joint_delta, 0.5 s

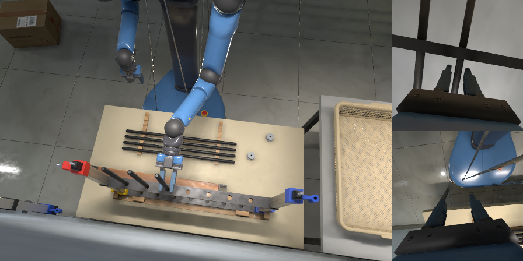R joints -5 -47 135 0 -92 0, 140 -209 737, -7 0 -100, -8 100 1, 54. L joints -20 12 100 -29 -42 28, 689 71 956, 96 0 -28, 0 100 0, 30. Torso joints 619. Base. Camera 820 217 2010, -33 -6 -94, -13 99 -2

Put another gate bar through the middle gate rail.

L480450586499455488492 B500500500
